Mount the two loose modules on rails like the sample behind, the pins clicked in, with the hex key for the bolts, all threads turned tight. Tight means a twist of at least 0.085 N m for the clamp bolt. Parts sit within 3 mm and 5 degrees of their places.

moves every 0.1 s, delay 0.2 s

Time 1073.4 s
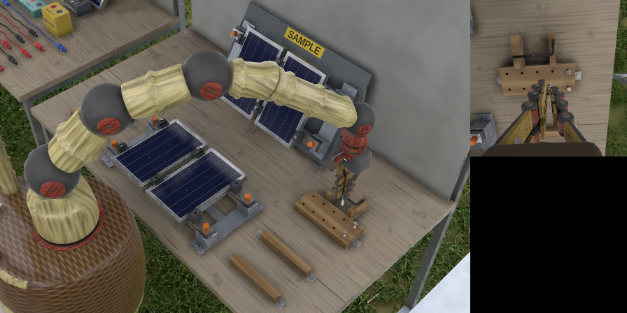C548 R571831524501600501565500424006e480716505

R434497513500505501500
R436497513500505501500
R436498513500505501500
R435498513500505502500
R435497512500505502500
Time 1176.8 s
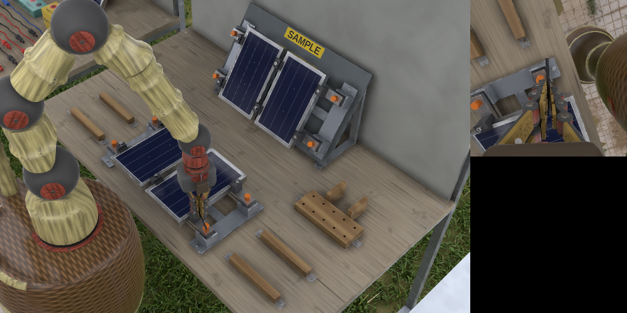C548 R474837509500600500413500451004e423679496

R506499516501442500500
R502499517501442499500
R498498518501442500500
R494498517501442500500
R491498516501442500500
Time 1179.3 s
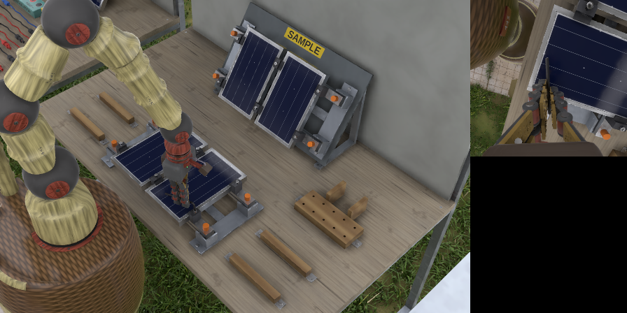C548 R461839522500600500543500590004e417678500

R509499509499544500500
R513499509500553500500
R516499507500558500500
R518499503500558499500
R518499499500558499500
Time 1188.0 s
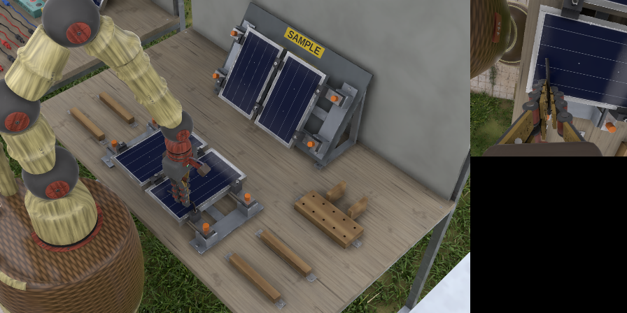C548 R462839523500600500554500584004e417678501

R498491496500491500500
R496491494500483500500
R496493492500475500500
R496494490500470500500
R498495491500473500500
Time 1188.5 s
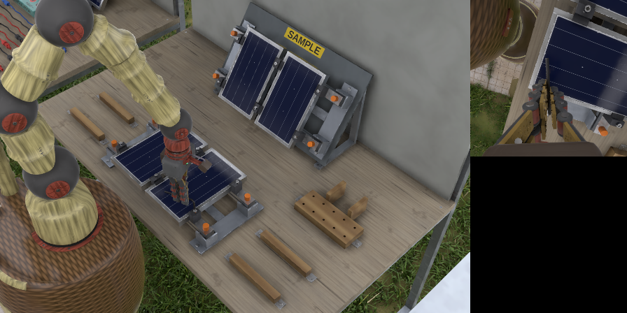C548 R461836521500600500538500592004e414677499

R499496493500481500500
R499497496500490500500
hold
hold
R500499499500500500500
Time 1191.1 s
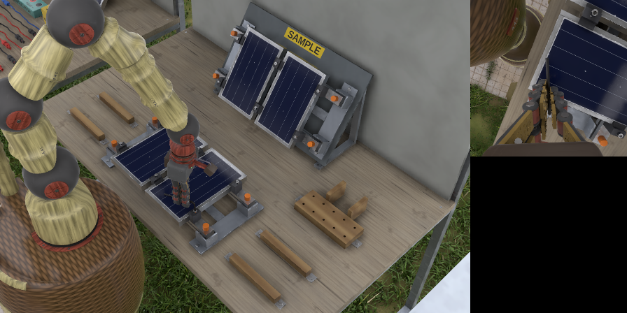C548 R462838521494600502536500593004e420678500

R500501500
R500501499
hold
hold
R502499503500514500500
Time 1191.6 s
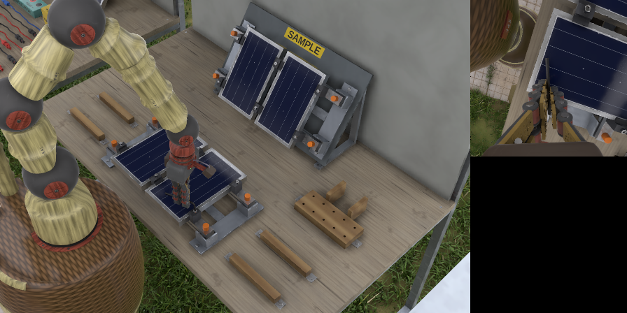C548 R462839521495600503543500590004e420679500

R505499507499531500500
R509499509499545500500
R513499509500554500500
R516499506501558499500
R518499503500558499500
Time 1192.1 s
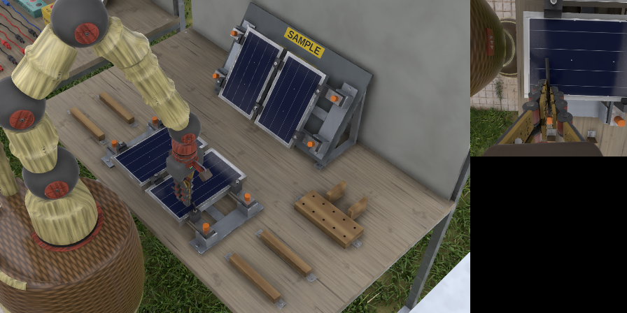C548 R463839524495600504568501573004e422679501

R518499498500558499500
R517499495500557499500
R515499491500556499500
R513499488500555500500
R510499485499556500500
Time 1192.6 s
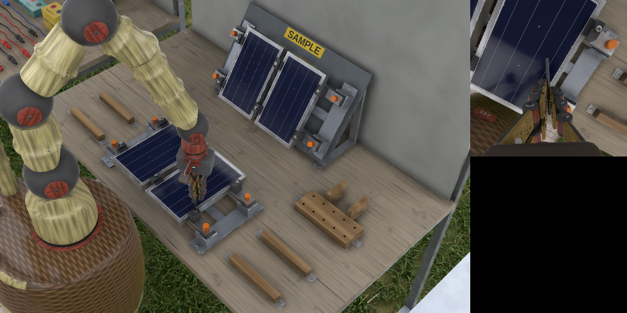C548 R473839526502600506593501464004e426679502

R507499484499556500500
R503499482499556499500
R500499481499556500500
R496499482499556500500
R493499483499556501500
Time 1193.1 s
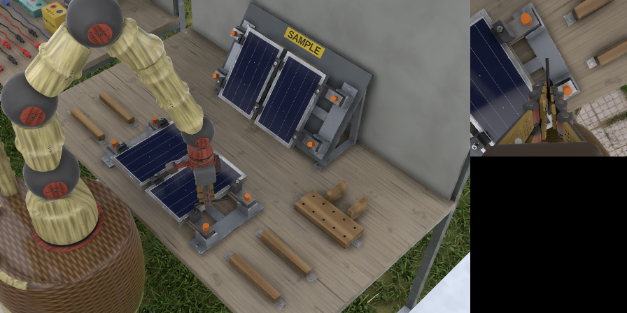C548 R479839518506600502515501401004e428678501

R489499485499556501500
R486499487499558501500
R483499490499559501500
R482499493499559501500
R482499497499555501500
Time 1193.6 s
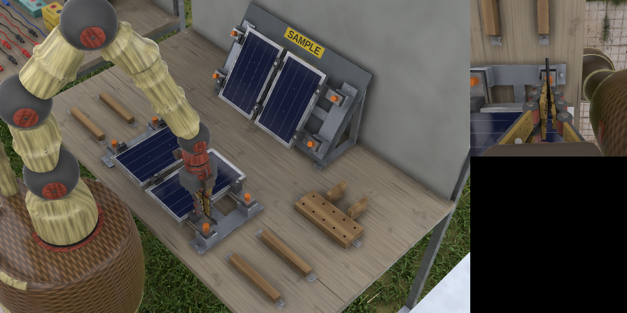C548 R475839510504600496421501439004e425678498

R483499500500550501500
R485499502501543501500
R488499504501536501500
R490499504501529501500
R492500504501522500500
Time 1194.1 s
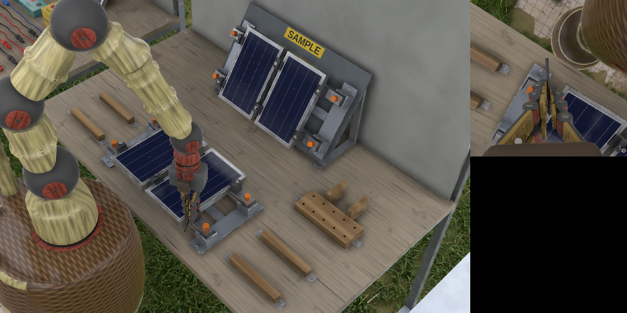C548 R467839509499600494405501530004e421678498

R495500503501514500500
R496500502501507500500
hold
hold
R500499499501494500500
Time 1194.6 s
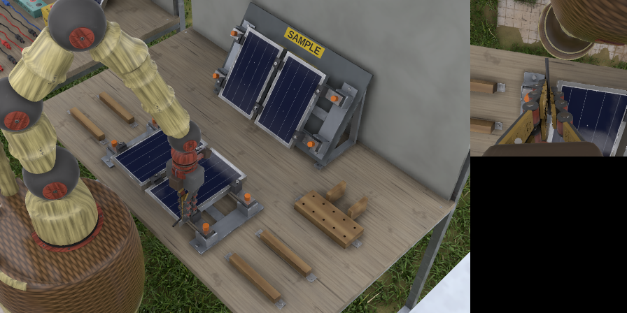C548 R464839510497600495420500559004e420678498

R501499498501489500500
R500497498
R499496499
R499495499500498500500
R500494499500497500500
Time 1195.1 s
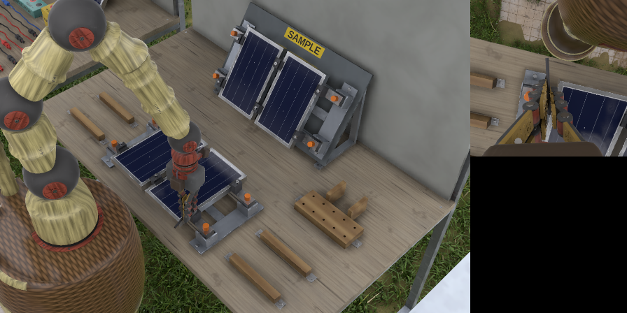C548 R465839510497600495415500552004e420678497

R500493499
R500491500500500501500
R499484501500497501500
R498478502500489500500
R494482505500472499500
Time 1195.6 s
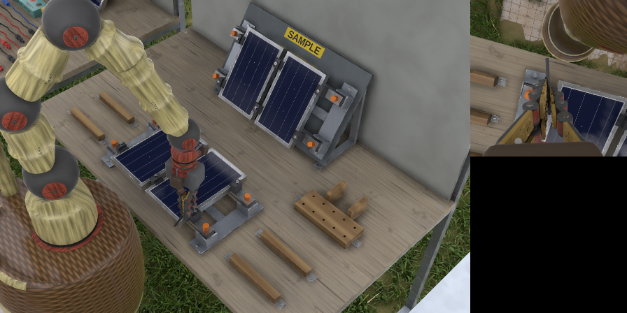C548 R465836510497600495413500550004e418677497

R490492508500457500500
R490498511501449500500
R491499511501446501500
R490499510501445501500
R490499510501445500500
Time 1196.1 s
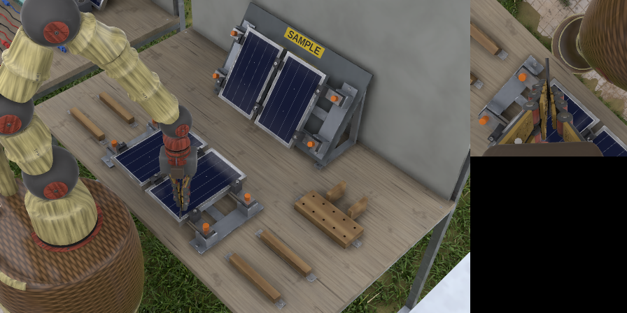C548 R462830513501600494400501493004e409674495

R489499510501445500500
R489499510501445500500
R489499510500445500500
R490499511500445500500
R490499511501445501500
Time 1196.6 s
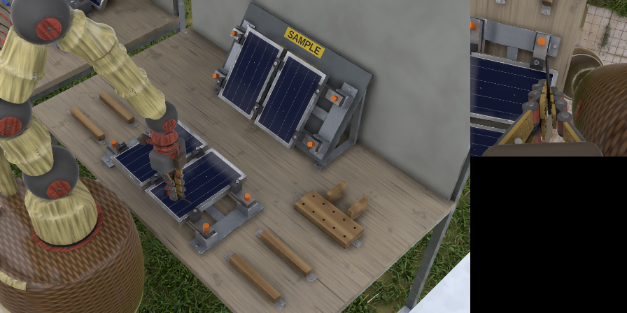C548 R456830520506600497455500411004e405672495

R490499510501445501500
R489499510501445500500
R489499510501445500500
R489499510500445500500
R490499510500445500500
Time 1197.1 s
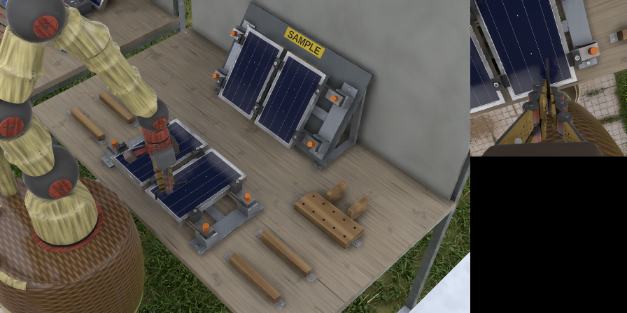C548 R451830525506600503545500411004e403671495

R489499510501445501500
R489499510501445501500
R490499510501444500500
R489499510501444500500
R489499510501445500500
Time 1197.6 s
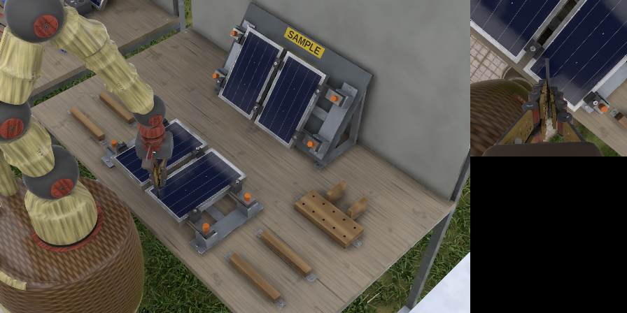C548 R445831531500600506600500492004e402672496

R490499510500445500500
R490499510500445500500
R489499510501445501500
R489499509501445501500
R489499509501446501500
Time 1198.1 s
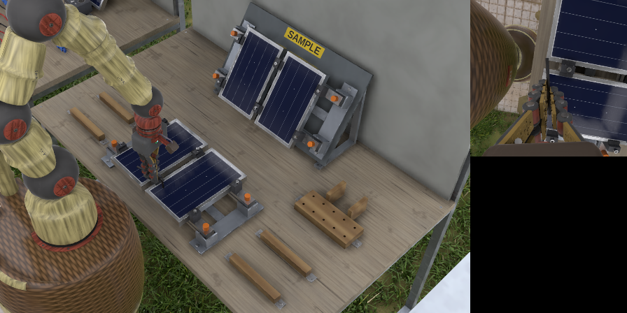C548 R439831538495600502548500588004e402674499

R490499509501447500500
R491499508501451500500
R493503505501464501500
R496507503501478501500
R499505501501490500500
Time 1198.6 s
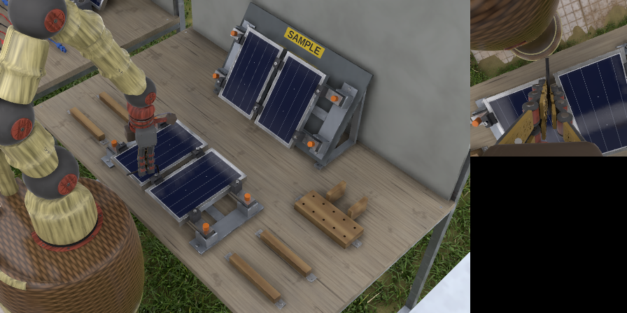C548 R433831544495600497452501588004e402675502

hold
R500498498500500500500
hold
R500499498
R500503498
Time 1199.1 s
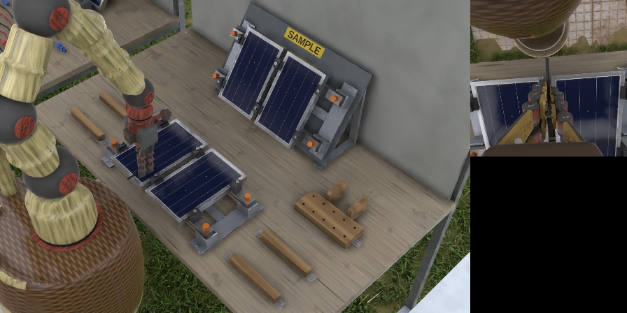C548 R433833545495600496435500576004e403676504

R500506498
R500507498
R500506498
R500504498
R499502499
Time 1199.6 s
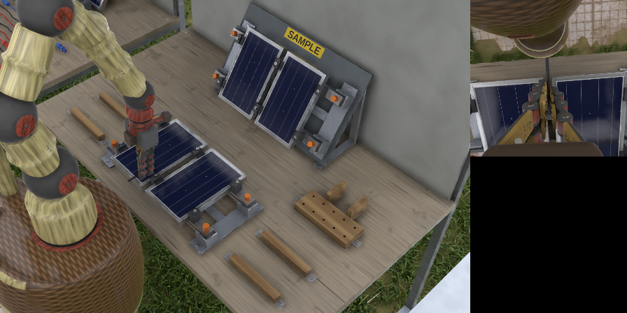C548 R433836545495600496435500576004e404677506

hold
R500499498
hold
hold
R500499499
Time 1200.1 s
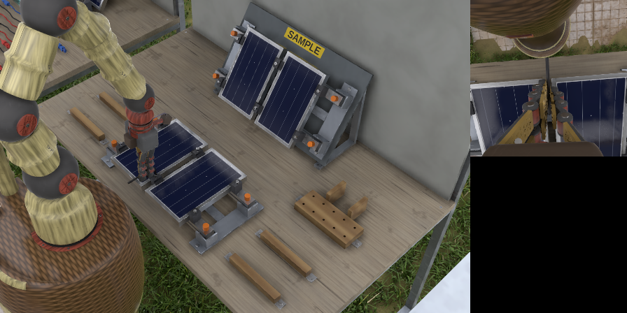C548 R433838545495600496435500576004e405677508

hold
hold
R501499499
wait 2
R500500499
R500501499
hold
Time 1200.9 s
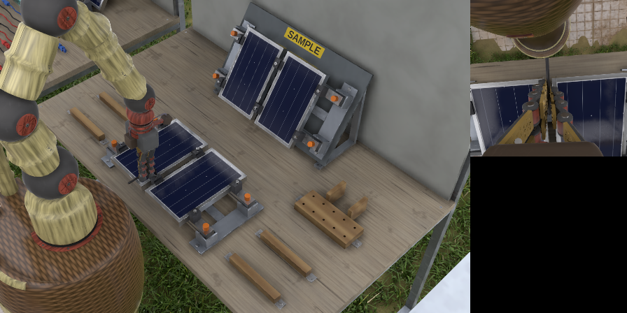C548 R433838545495600496435500576004e406677508

hold
R501499499
R500498499500501500500
R499498501500507500500
R498498502500513500500
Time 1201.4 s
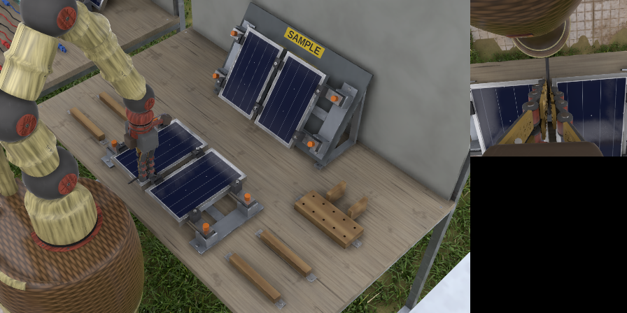C548 R433838545495600496435500576004e406678508

R498499501500511500500
R499501500500507500500
R499502499500505500500
R500503500500504500500
hold
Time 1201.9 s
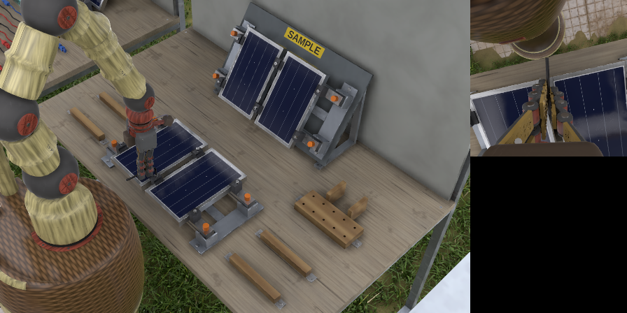C548 R432838546495600497448500585004e406677508

hold
R499500503501515500500
R497500508500531500500
R498500513500544499500
R500500516500553500500
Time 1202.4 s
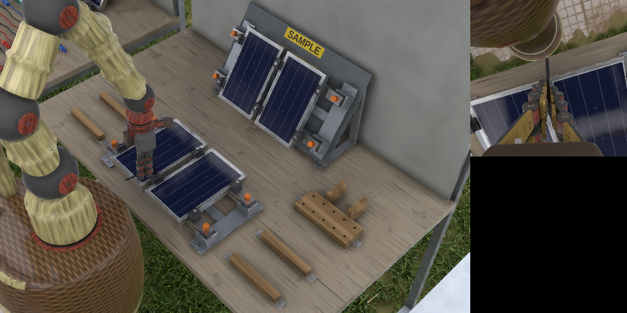C548 R431839547494600498459500591004e406678509

R504499517501557500500
R507499516501558500500
R511500514501558499500
R514500511500558499500
R516499507500558499500
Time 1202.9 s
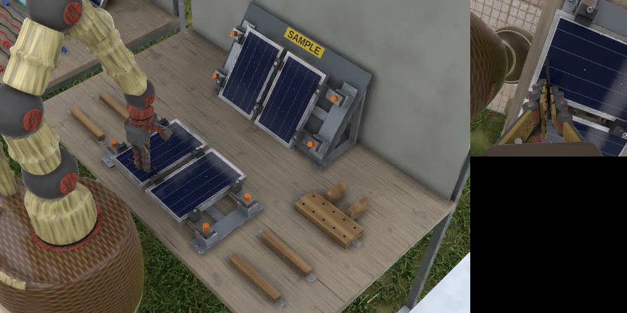C548 R432839555494600503551501586004e408678513

R518499504501558499500
R518499500501557499500
R518499496500556499500
R516499493500555499500
R515499490500555499500
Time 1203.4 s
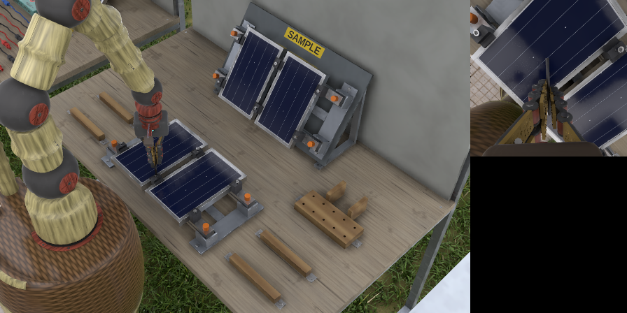C548 R440839560500600506600501495004e411678516

R512499487500555499500
R510499485499555499500
R507499483499555500500
R504499482499555500500
R500499481499556499500
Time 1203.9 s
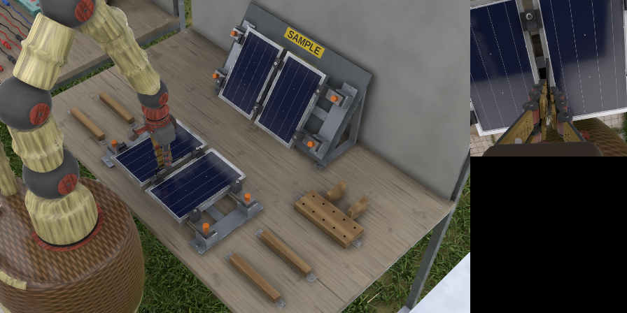C548 R448839555505600503547500412004e413678515

R496499481499557499500
R492499482499558500500
R489499484499558500500
R486499487499558500500
R484499490499558500500
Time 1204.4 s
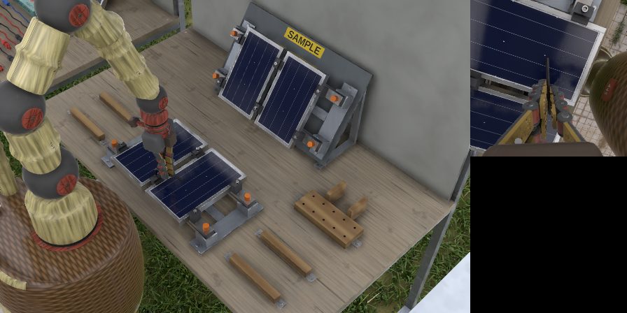C548 R447839546505600497446500416004e411678511

R483499494500558500500e498500500
R482499498500558501500
R485499501500551501500
R489499503500539501500
R494498502500521500500
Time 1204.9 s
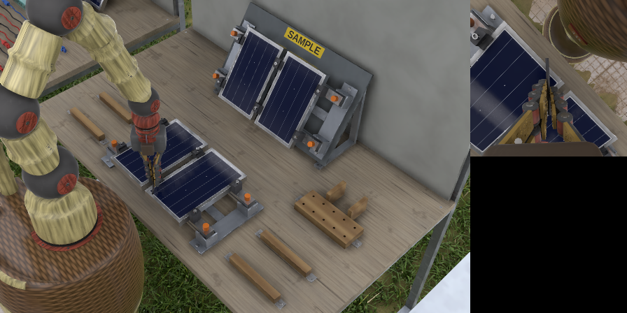C548 R439839542500600494400501509004e408677509

R499497499500503500500
R504496497501486500500
R509495496501471500500
R513495496501458500500
R516496498500449500500
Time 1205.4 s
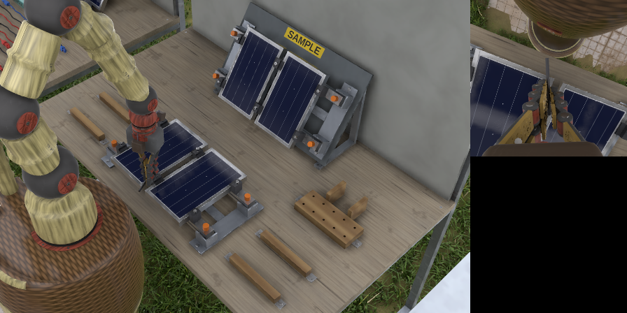C548 R436838542498600494407500536004e407677508

R517497501500444500500
R517498505500442500500
R515498509500442500500
R512499512501442500500
R509498514501442500500
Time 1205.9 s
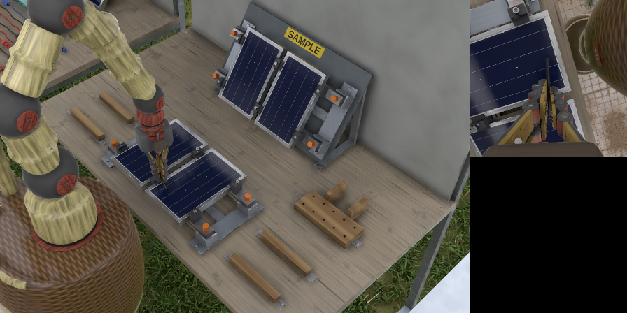C548 R444837543502600495411500455004e409677509

R505499515501442500500
R501498516501442500500
R498499516501443500500
R495499515501444500500
R491499513501445500500
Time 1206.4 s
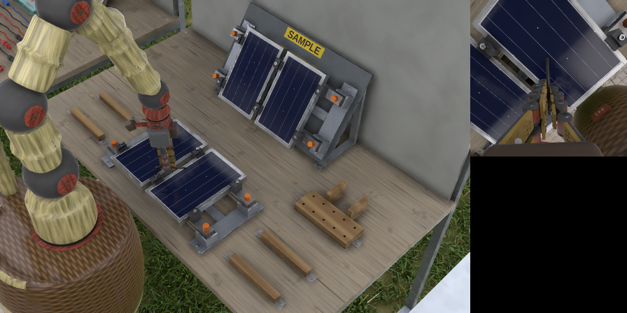C548 R449837551506600500510500400004e412677513

R488498511501445500500
R486498508500445500500
R484498505500444500500
R483498502501444501500
R483498498501444501500
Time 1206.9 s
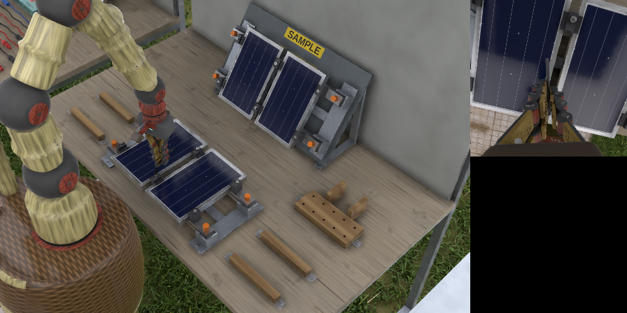C548 R444837559503600505591499458004e411677515

R483499494500443500500
R484499491500442500500
R486498488500442501500
R488499485500442501500
R492500483501442500500
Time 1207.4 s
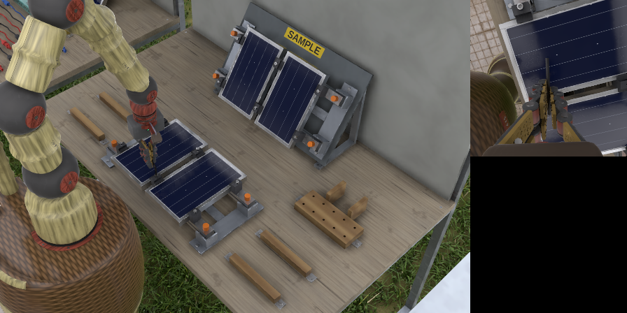C548 R434837558497600505581500559004e408677513

R495500483501446500500
R498500486500457500500
R500501490499472500500
R501501495
R501501499500500500500
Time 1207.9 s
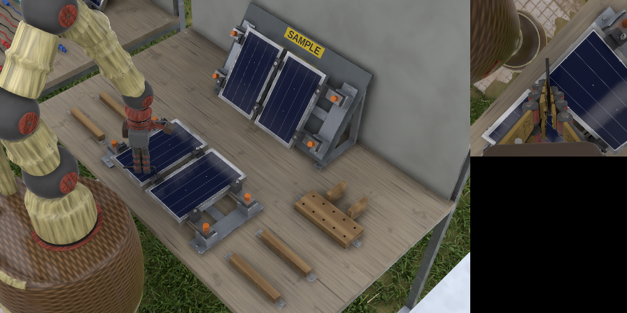C548 R431838550494600500495499600004e405677509

R500501500500504500500
R500502500500505500500
hold
hold
R501499503501515500500
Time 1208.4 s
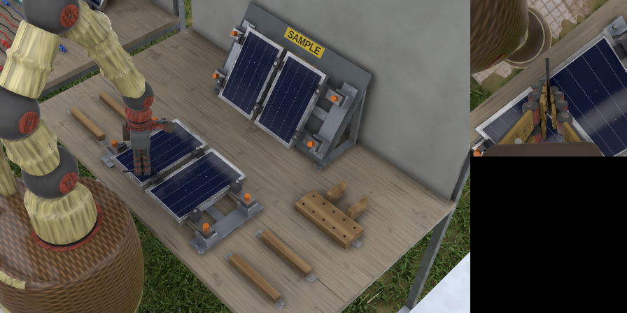C548 R431838550494600499488500599004e406678510

R501499508500531500500
R503499513500545499500
R507500515500554499500
R511499514500558499500
R514499512501559500500
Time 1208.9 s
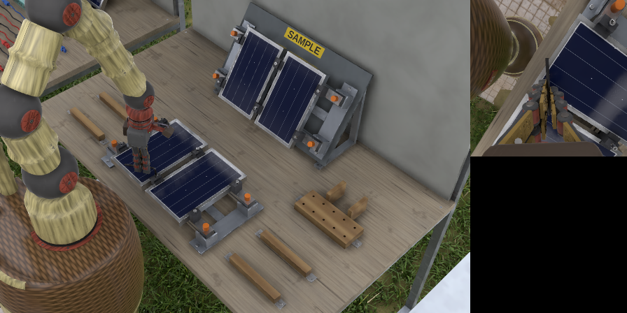C548 R431839553494600501520501598004e407678512

R516499508501558499500
R517499504500557499500
R518499500500557499500
R518499497500557499500
R516499493500556499500
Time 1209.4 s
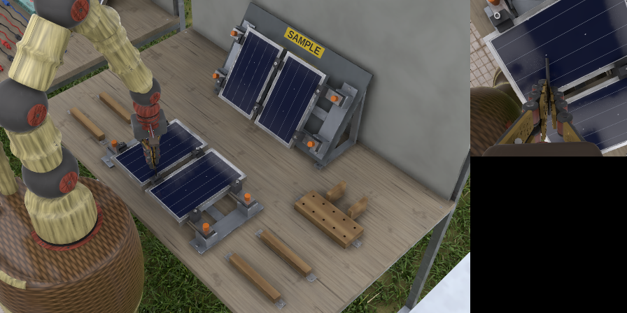C548 R438839560498600506598501520004e411678516

R515499490500556499500
R513499487499556499500
R510499485499555499500
R507499483499555499500
R504499481499556499500
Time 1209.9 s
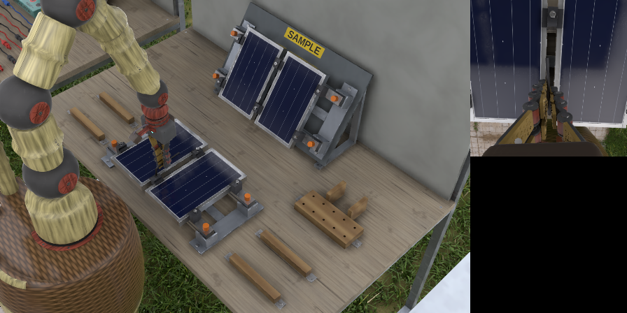C548 R447839557504600504566501425004e413678516

R500499481499557500500
R496499481499558500500
R492499482499558500500
R489499484499558500500e498500496
R486499487500559500500e498500497
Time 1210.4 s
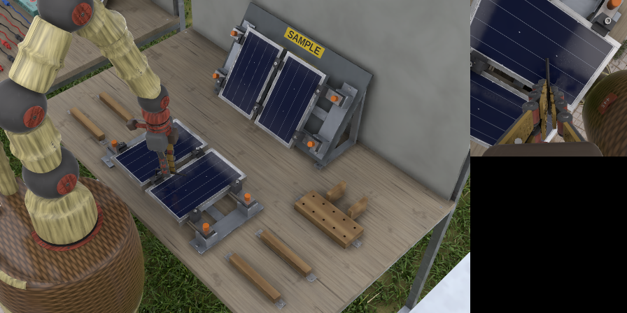C548 R448839547506600498466500406004e412678512

R484499490500559500500e497501497
R482499494499558500500e496501499
R482499498499558501500
R484499501500552501500
R488499502500540501500
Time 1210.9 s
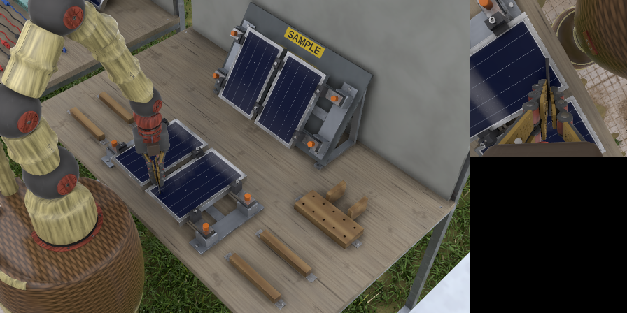C548 R441839542502600494401501487004e408678509

R493499502500523501500
R499497499500505500500
R504496497501487500500
R508495496501473500500
R512495496500460500500
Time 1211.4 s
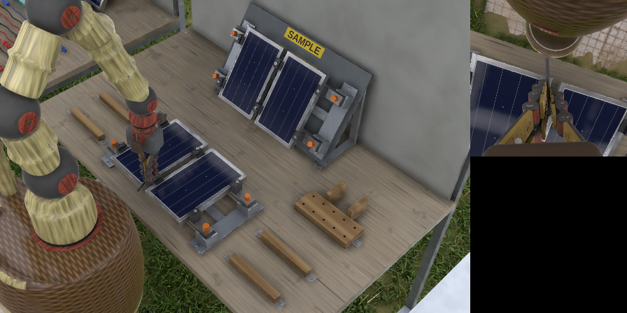C548 R436839543497600494410500544004e407678509

R516496498500449500500
R517497501500444500500
R517498504500442500500
R515499508500442500500
R513498511501442500500
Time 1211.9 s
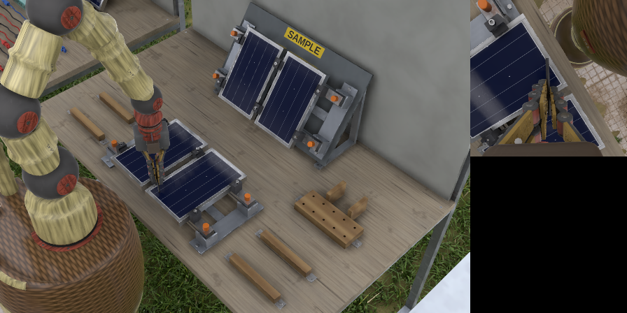C548 R442837542501600494402500479004e408677508

R510498514501442500500
R506499515501442500500
R502499517501442500500
R498499516500443500500
R495498515501444500500
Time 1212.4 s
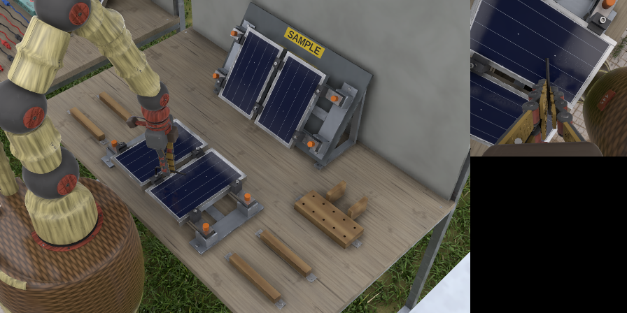C548 R449837548506600498474500404004e411677512

R492498513501445500500
R489498511501445500500
R486498509500445500500
R485499506500444501500
R484499503500444501500
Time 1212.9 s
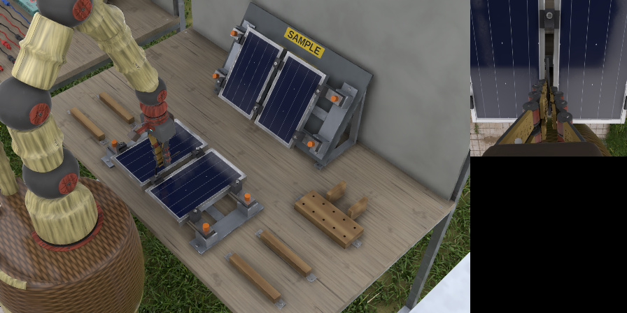C548 R445837558504600505578500437004e411677515

R483498499501444501500
R482498495501443501500
R483498491501442500500
R485498488500442500500
R488499485500442501500
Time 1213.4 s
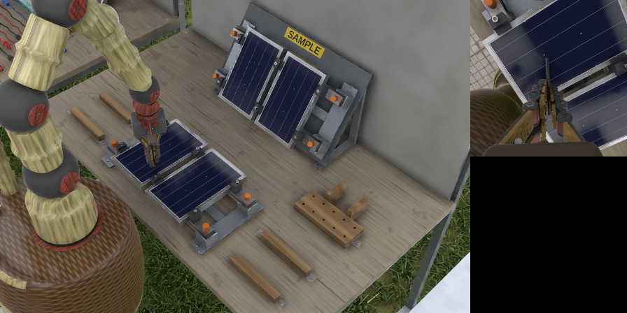C548 R436837559498600506593500537004e409677514

R492500484500442501500
R495501483500445500500
R498500485500456500500
R499500489500470500500
R500501495
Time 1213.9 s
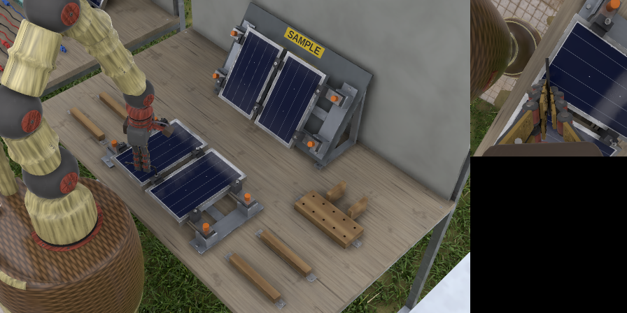C548 R431838552494600501513500599004e406677510

R500501499500499500500
R500501500500504500500
R500501500500504500500
R500500499501503500500
hold
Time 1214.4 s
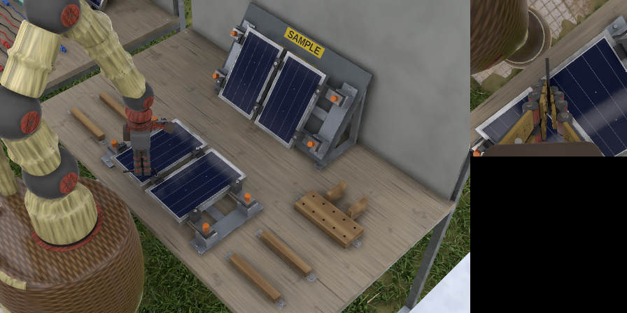C548 R431839550494600499488500599004e406678511

R500500499500500500500
hold
hold
R501499503500515500500
R501499508500531500500
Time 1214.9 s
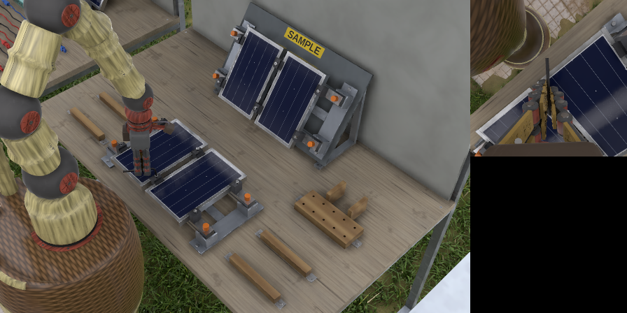C548 R431839550494600499491500600004e406678511

R504500513500544500500
R507500515500553500500
R511500514501558499500
R514500511501559499500
R516499508501559499500
